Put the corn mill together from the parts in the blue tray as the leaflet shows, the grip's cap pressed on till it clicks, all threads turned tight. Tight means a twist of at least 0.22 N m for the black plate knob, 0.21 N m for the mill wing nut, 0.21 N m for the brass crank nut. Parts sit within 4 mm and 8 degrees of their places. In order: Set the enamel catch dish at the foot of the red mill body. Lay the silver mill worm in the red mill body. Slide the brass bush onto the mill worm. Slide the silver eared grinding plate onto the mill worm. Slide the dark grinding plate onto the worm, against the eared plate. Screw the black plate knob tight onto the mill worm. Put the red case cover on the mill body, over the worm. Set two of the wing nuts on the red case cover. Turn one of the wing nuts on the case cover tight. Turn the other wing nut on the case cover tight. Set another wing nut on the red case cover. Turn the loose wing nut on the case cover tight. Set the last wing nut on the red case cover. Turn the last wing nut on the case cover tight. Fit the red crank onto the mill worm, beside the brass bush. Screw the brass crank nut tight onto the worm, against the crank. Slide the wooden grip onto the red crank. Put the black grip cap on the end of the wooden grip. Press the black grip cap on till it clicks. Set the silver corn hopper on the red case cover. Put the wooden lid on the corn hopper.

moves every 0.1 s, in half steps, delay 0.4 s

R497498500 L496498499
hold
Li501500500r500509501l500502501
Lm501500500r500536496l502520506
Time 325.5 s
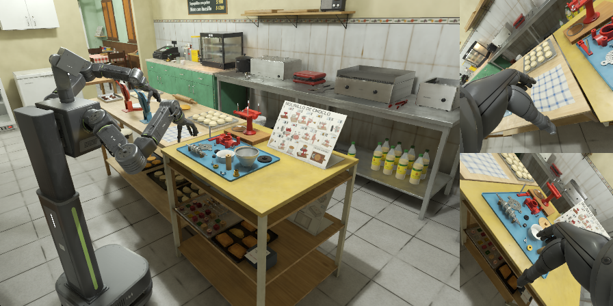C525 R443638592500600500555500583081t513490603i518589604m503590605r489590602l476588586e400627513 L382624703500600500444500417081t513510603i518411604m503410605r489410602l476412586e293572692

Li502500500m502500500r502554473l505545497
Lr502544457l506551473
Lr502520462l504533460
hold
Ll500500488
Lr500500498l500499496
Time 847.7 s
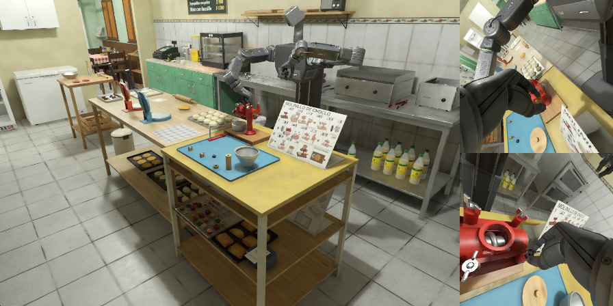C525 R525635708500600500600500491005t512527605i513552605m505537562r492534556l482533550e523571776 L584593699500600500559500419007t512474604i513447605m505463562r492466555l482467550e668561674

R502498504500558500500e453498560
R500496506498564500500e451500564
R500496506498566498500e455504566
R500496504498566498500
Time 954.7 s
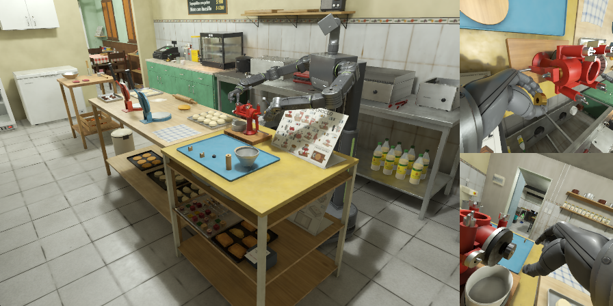C525 R505644758491579439433450445032t512509605i512570605m505537562r492534555l482533550e583611840 L554647705503509600537407507022t513479605i520444605m506443605r492464547l482465543e632606637

L491504486503484489500
L496502493500490494500
hold
hold
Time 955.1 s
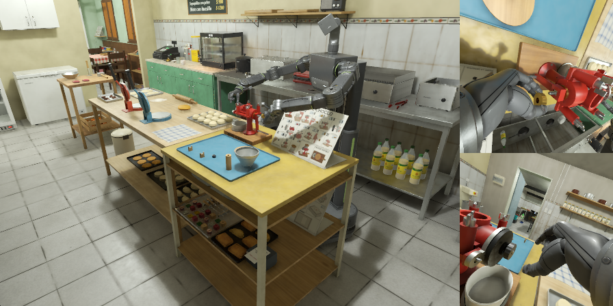C525 R505644758491579439433450445032t512509605i512570605m505537562r492534555l482533550e583611840 L549650700482506598521403510022t513479605i520444605m506443605r492464547l482465543e632606636

L504498499500500500500
hold
Lt503488497m499506498
hold
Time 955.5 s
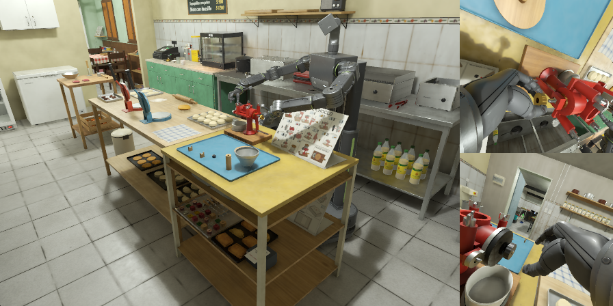C525 R505644758491579439433450445032t512509605i512570605m505537562r492534555l482533550e583611840 L547651698474507596515402511022t513479605i520444605m506443605r492464547l482465543e632605636

hold
hold
R502496499
hold
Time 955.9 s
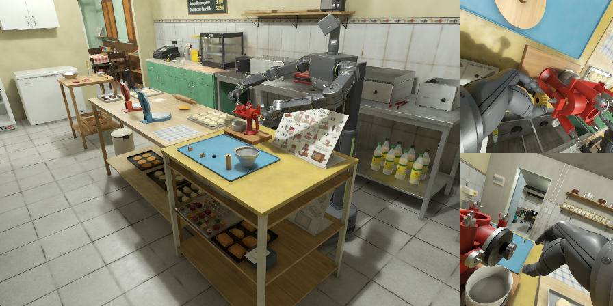C525 R505644758491579439433450445032t512509605i512570605m505537562r492534555l482533550e583611840 L547651698475507596515402511022t514479605i520444605m505443605r492464547l482465543e632605636

Lt500488497
hold
hold
R508502493
R512508485
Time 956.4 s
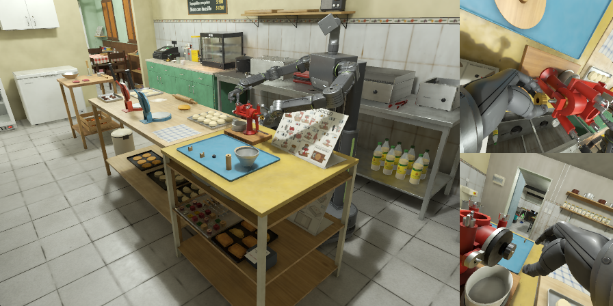C525 R505643758491579439433450445032t512509605i512570605m505537562r492534555l482533550e583611840 L547651698475507596515402511022t515479605i520444605m505443605r492464547l482465543e632605636

R516516473
R518520467
R518518467
R517516469
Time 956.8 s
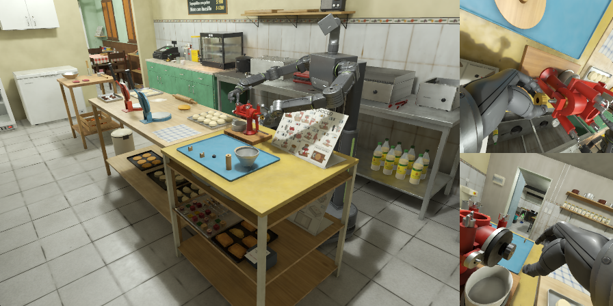C525 R505644757491579439433450445032t512509605i512570605m505537562r492534555l482533550e583611840 L547651698475507596515402511022t514479605i520444605m505443605r492464547l482465543e632605636

R514514472
R513512475498498501500
R513512477 Lt499488497
R512510479e494502487
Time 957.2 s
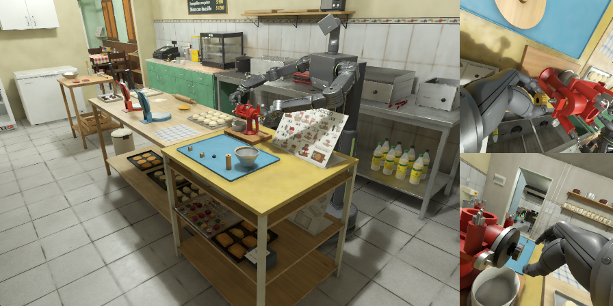C525 R507647753491579439433450445032t512509605i512570605m505537562r492534555l482533550e583612839 L547651698475507596515402511022t514479605i520444605m505443605r492464547l482465543e632605636

R508506487e493496492
Re494496494
hold
Rt500503500i500497500
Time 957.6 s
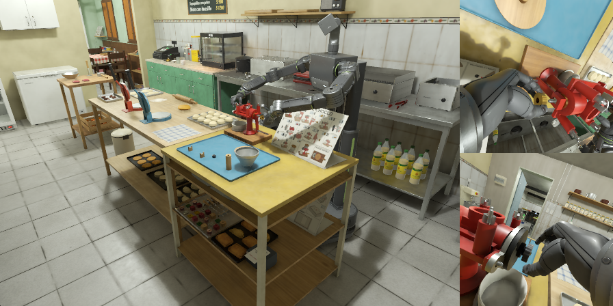C525 R509649748492578438433450445032t512509605i512570605m505537562r492534555l482533550e582614837 L547651698475507596515402511022t513478604i520444605m505443605r492464547l482465543e632605636

Rt500505500i500495500
Rt500505500i500495500
Rt500504500i500495500
Rt500504500i500495500
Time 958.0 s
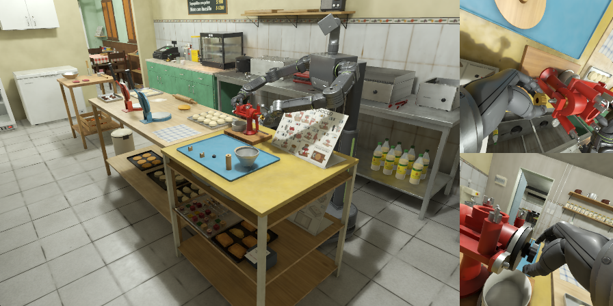C525 R510650746492578438433450445032t512509605i512570605m505537562r492534555l482533550e582613836 L547651698475507596515402511022t512478604i520444605m505443605r492464547l482465543e632605636

Rt500504500i500495500
Rt500505500i500495500
Rt500505500i500498500 Lt502488497
Rt500501500i500499500
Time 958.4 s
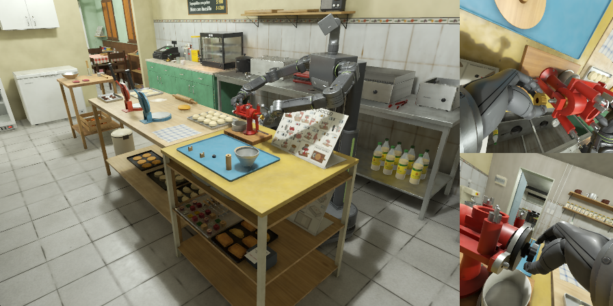C525 R510650746492578438433450445024t512514605i512564605m505537562r492534555l482533550e582613836 L547651698475507596515402511022t512478604i520444605m505443605r492464547l482465543e632605636

Rt501515496i502485496m500500499r500500499l500500499
Rt503529490i505471490m500500497r500500497l500500498
Rt505538483i507463482l501500498
Ri507464482m500500497l501500498
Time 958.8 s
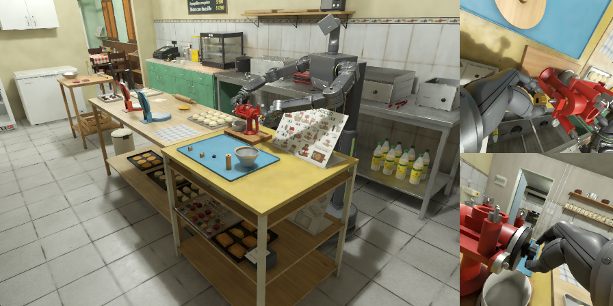C525 R510650746492578438433450445019t512517605i512561605m505537562r492534555l482533550e582613836 L547651698475507596515402511022t513478604i520444605m505443605r492464547l482465543e632605636

Rt505538482i508463481m500500497r500500498l501501498
Ri507463481r500500498
Rm500500497r500500498l500500498
hold
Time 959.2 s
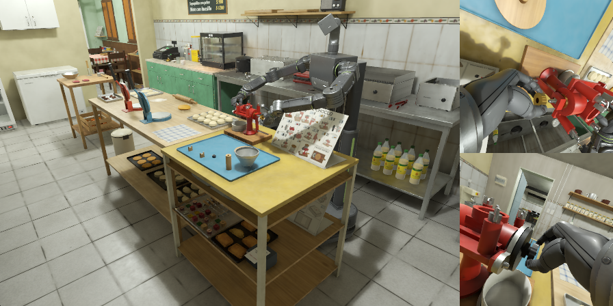C525 R510650746492578438433450445016t513520604i512559605m505537559r492534553l482533548e582613836 L547651698475507596515402511022t513478604i520444605m505443605r492464547l482465543e632605636

Rt504537482m500500498r500500498l500500498
Rm500500498r500500498
hold
hold
Rm500501499r500501499l500501499 L503498501t501485496i498508498m500508497
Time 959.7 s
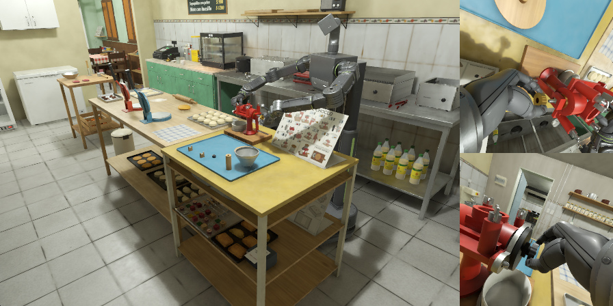C525 R510650747492578438433450445015t513520604i513559605m506537555r492534550l482533545e582613836 L547651698475507596515402511022t513478604i520444605m505443605r492464547l482465543e632605636

L502498506503496501500t502484495
L501500508
L499500511503494501500
Rr499501499l500501499 L497500511
L496498512
L494498513500498500500
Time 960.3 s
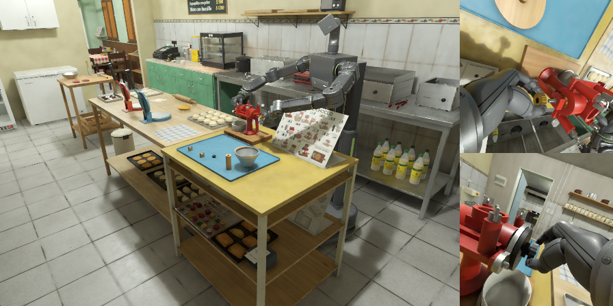C525 R510650747492578438433450445016t513520604i513559605m506538553r492535548l482534544e582613836 L547651698474506596515402511022t513478604i520444605m505443605r492464547l482465543e632605636

L494498513
L494498513
L494498513
L494498513t501482495i499509498m500509497
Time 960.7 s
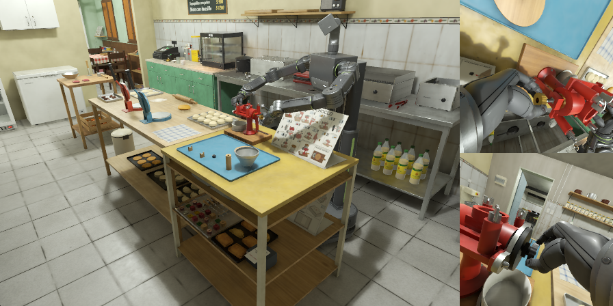C525 R510650747492578438433450445016t513520604i513559605m506538553r491535547l482535543e582613836 L546651700472505596516402510022t514478604i519444605m505443605r492464547l482465543e632606636

L494498513t500484495i499508498m500508497
L495498510
L496500508t500484496
Lt500482495i499509498m500508497
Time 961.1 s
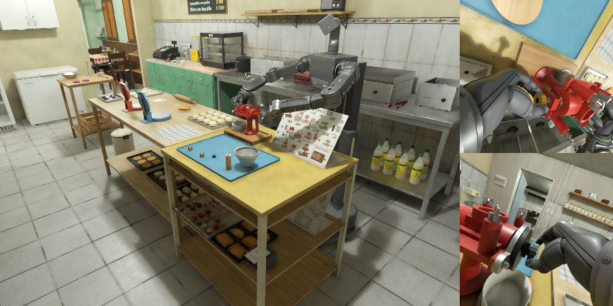C525 R510650746492578438433450445016t513520604i513559605m506538553r491535547l482535543e582613836 L544651702471505596515402510022t514478604i519444605m505443605r492464547l482465543e630606638

L504498501t501478493i499510497m500510497
L504498501m500509497
hold
hold
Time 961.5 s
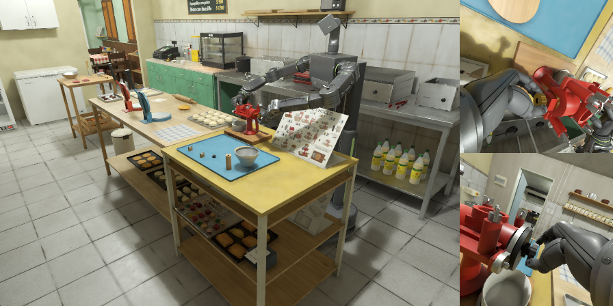C525 R510650746492578438433450445016t513520604i513559605m506538553r491535547l482535543e582613836 L543651703471505596515402510022t513479604i520445605m506444605r492464547l482465543e629606638

hold
hold
Lt501487497i499506499m500506498
Lt500498500i500501500m500501500
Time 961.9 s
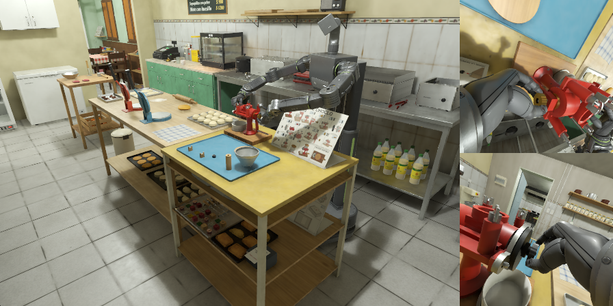C525 R510650746492578438433449445016t512520604i513559605m506538553r491535547l482535543e582613836 L543651703471505596515402510022t513479604i520445606m506444605r492464547l482465543e629606638

L506502504t500501500i500499500m500499500
L513510508
L521514514
L530508520
L525494517
L510482505t500497500
L490476489i500499500r500500503l500501503
L472478473r500501503
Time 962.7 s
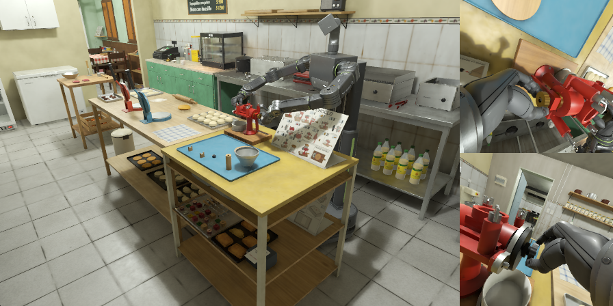C525 R510650747492578438433449445016t512520604i513559605m506538553r491535547l482535543e582613836 L546653705471505596515402510026t513482605i520444605m506443605r492464547l482465543e630607638

L461484466l500501502
L461494466i500505499r500500502l500500501
L471504476i500506499m500503499r500500502l500500501
L493514492i500502500m500506499
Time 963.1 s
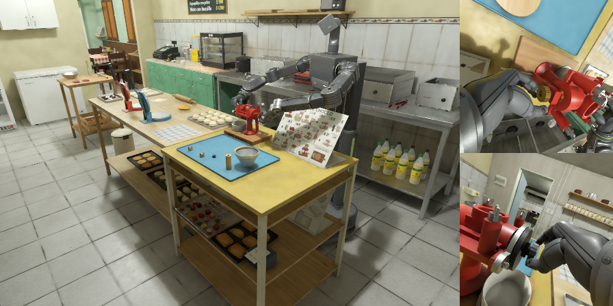C525 R510650747492578438433450445016t513520604i513559605m506538553r491535547l482535543e582613836 L546650705471505596515402510025t513479605i520440606m506443605r492464549l482465544e631606637

L516520510t499500500l500500501
L536518526i500499500m499500500r500500502l500500501
L545512534l500500501
L545504534l500500501
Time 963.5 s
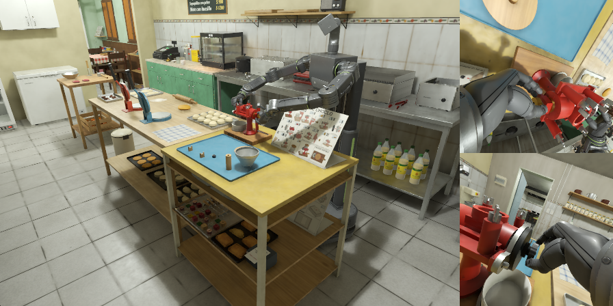C525 R510650746492578438433449445016t513520604i513559605m506538553r491535547l482535543e582613836 L540650700471505596515402510023t513479605i520444605m506443605r492465552l482466546e628607640

L534494527t495494499l500500501e506490492
L514484510t497493499r500501501e499486496
L491476492t499498499r500501502l501501502e492488503
L473478475t501500500e484496509
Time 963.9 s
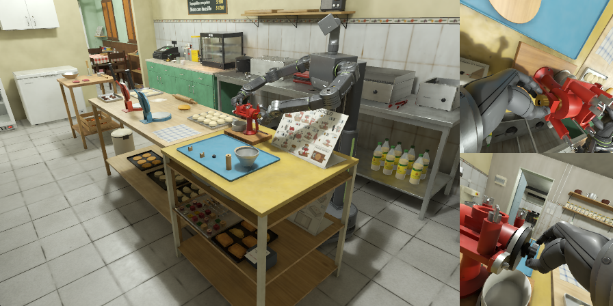C525 R510650746492578438433449445016t512520604i513559605m506538553r491535547l482535543e582613836 L544652704471505595516402510028t516484605i520443605m505443605r492465553l481466547e630607638

L461484466e480502515
L459494465i500505499e479508520
L471504476i499506499e483510518
L493514492m501505499e491512511
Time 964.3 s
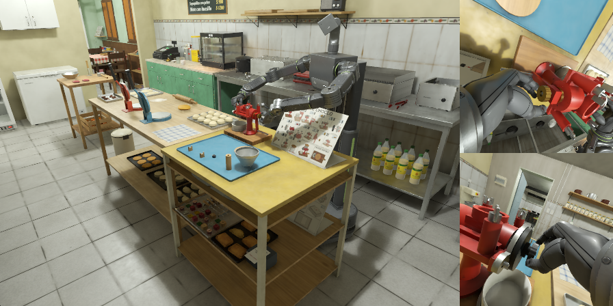C525 R510650747492578438433449445016t513520604i513559605m506538553r491535547l482535543e582613836 L545650705471505596515402510025t512478604i520439606m505443605r492466555l482467549e630605637

L516520510i500501500e503510501
L533518525i500499500e512504492
L544512532
L545502535t497499500
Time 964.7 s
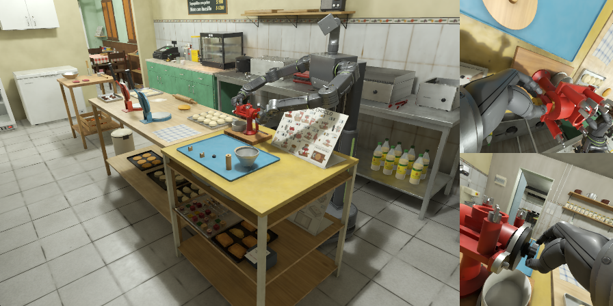C525 R510650746492578438433449445016t513520604i513559605m506538553r491535547l482535543e582613836 L540650701471505596515402510023t513478604i520444605m505442605r492466555l482467549e628606639

L535494529t494494499
L512484511t495493499
L491478490t499497499l500500501
L472478473t501500500
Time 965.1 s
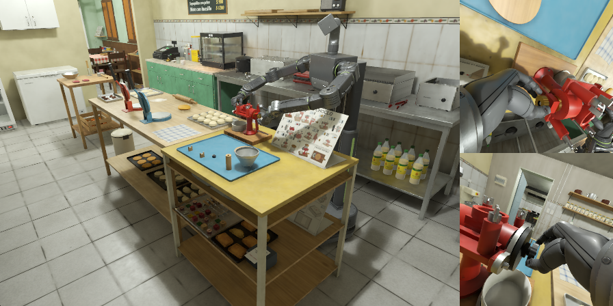C525 R510650746492578438433449445016t512520604i513559605m506538553r491535547l482535543e582613836 L544653704471505595516402510029t517484605i520443605m506443605r492466555l482467549e629607638

L461484466
L461494466i501505499
L473504475i501506499
L493514492i500502500
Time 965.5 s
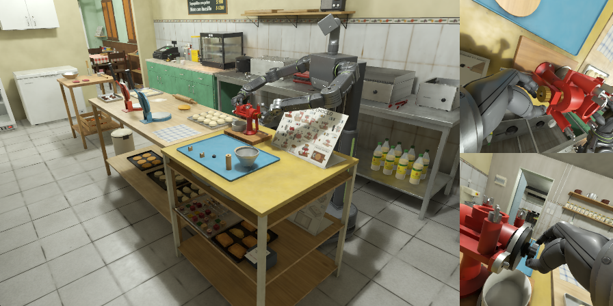C525 R510650747492578438433449445016t513520604i513559605m506538553r491535547l482535543e582613836 L546651706471505596515402510023t511477604i519440605m506443605r492466555l482467550e630605637

L514518510
L534518527i500499501
L544512532i500499500
L545504535t497499500
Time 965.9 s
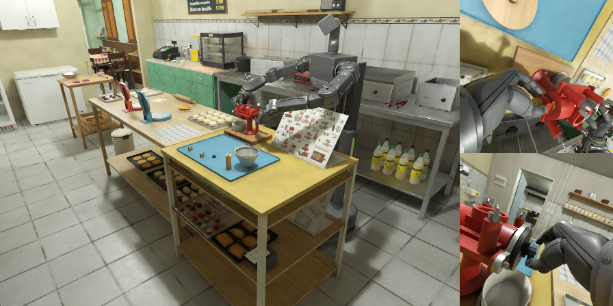C525 R510650746492578438433449445016t513520604i513559605m506538553r491535547l482535543e582613836 L540650701471505596515402510023t513478604i520444605m506442606r492466555l482467550e628606639

L535494529t494495499
L514484510t495493499
L492478490t499497500
L472478473t501500500e484492509
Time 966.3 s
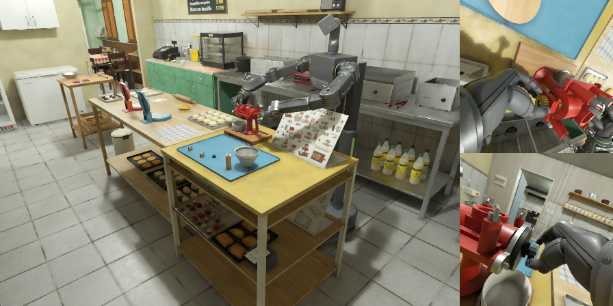C525 R510650746492578438433449445016t512520604i513559605m506538553r491535547l482535543e582613836 L544652704471505595516402510028t517484605i520443605m506443605r492466555l482467550e629607638

L461484466e478496516
L460492467i500505500
L471504476i500506499
L493514492i500502500
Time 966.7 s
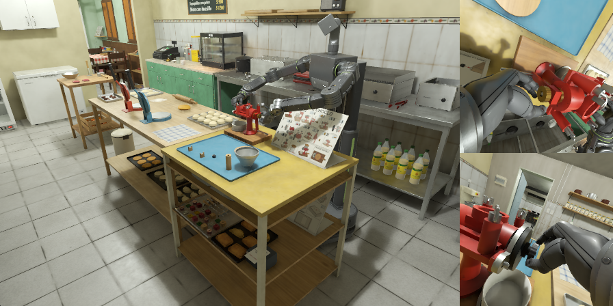C525 R510650747492578438433449445016t513520604i513559605m506538553r491535547l482535543e582613836 L545650705471505596515402510024t512478605i520439606m506443605r492466555l482467550e630606638

L516520510
L535518524i500499500
L544512532
L545502535
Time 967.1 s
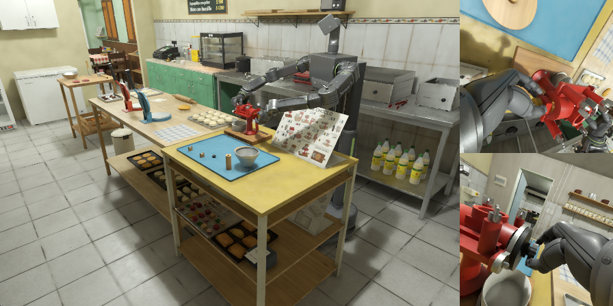C525 R510650746492578438433449445016t513520604i513559605m506538553r491535547l482535543e582613836 L540650701471505596515402510023t512478604i520444605m506442606r492466555l482467550e628606640

Rt506537483r500501500 L535494529t494495499
L514484510t495493499
L491478492t499497500
L473478475t501499500
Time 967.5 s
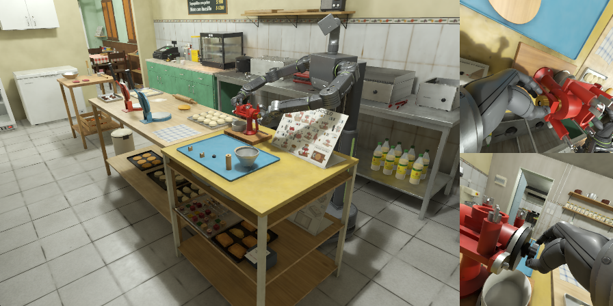C525 R510650746492578438433449445016t512520604i513559605m506538553r491535547l482535543e582613836 L544652704471505595516402510028t517484605i520443605m506443605r492466555l482467550e629607638

L461484466
L461492465t501501500
L473504475i500506499
L493514492i500502500
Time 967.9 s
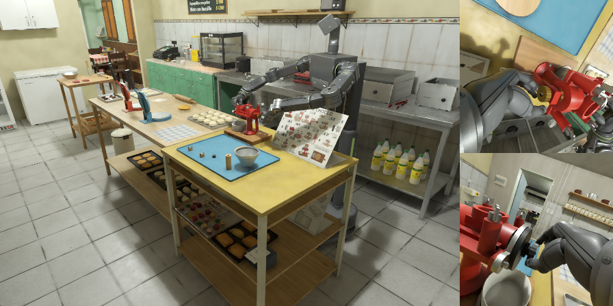C525 R510650747492578438433449445016t513520604i513559605m506538553r491536547l482535543e582613836 L546651706471505596515402510023t511478604i520441606m506443605r492466555l482467550e630606637

L514520510e501506502
L533518525i500499500e510500492
L544512532
L545502534
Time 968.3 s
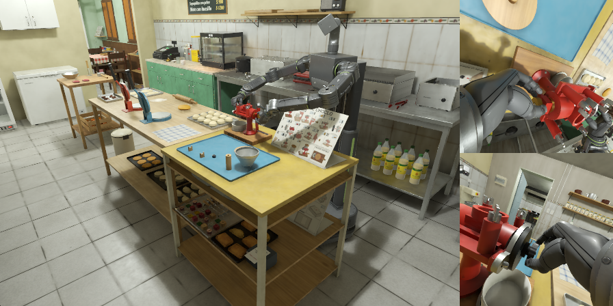C525 R510650747492578438433449445016t514520604i513559605m506538553r491536547l482535543e582613836 L540650701471505596515402510023t513478604i520444605m506442606r492466555l482467550e628607640

L535494529t495494499
L514484510t496492499
L493478492t499497500
L472478473t500500501
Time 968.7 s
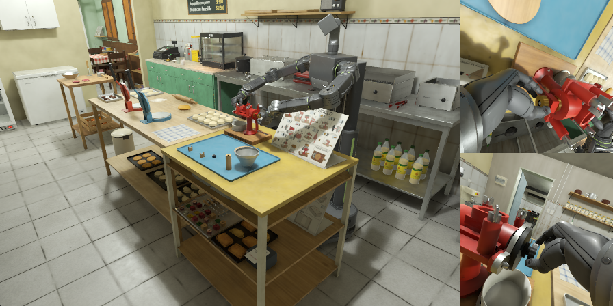C525 R510650746492578438433449445016t513520604i513559605m506538553r491536547l482535543e582613836 L544653704471505595516402510029t516484605i520443605m506443605r492466555l482467550e629607638

L461484466t501501500
L461492466i500505500
L473502475i500506499
L493514492i500502500
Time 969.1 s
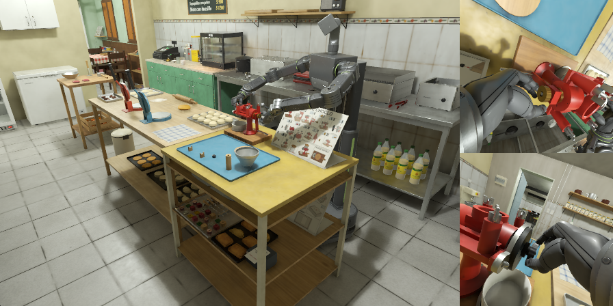C525 R510650747492578438433449445016t514520604i513559605m506538553r491536547l482535543e582613836 L546651706471505596515402510023t512477604i520440606m506443605r492466555l482467550e630605637

L513520508m500503499
L533518525i500499500
L544512532m499500500
L545504535t497499500m500499500
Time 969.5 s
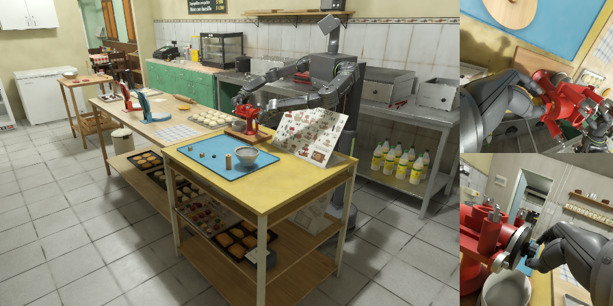C525 R510650747492578438433449445016t514520604i513559605m506538553r491536547l482535543e582613836 L540650701471505596515402510022t513478604i520444605m506442606r492466555l482467550e628606639

L540498531t494495500e510492491
Lt495493499e503490495
Lt499497500
Lt501500500
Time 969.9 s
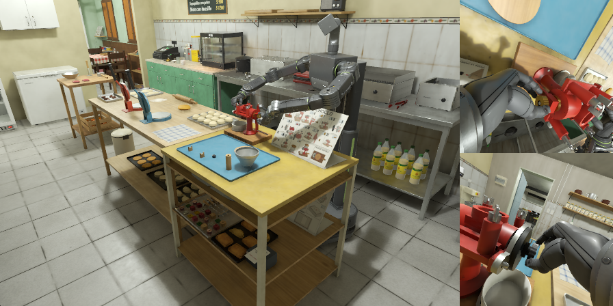C525 R510650746492578438433449445016t513520604i513559605m506538553r491536547l482535543e582613836 L544652704471505595516402510028t517484605i520443605m505444605r492466555l482467550e629607639

hold
hold
L496490495
L487482487
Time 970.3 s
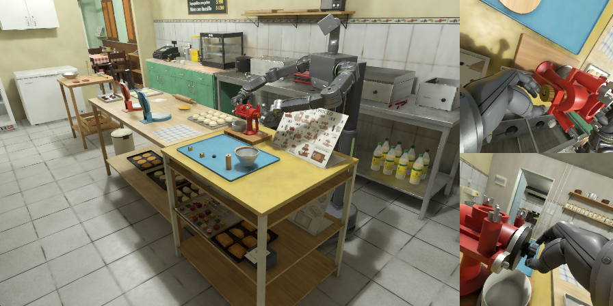C525 R510650747492578438433450445016t513520604i513559605m506538553r491536547l482535543e582613836 L547652707471505596515402510022t512478605i520443605m505443605r492466555l482467550e631606637

L473478475
L461482466
Rt504537483 L459490465
L467500471i500506499
L487512487m500505499
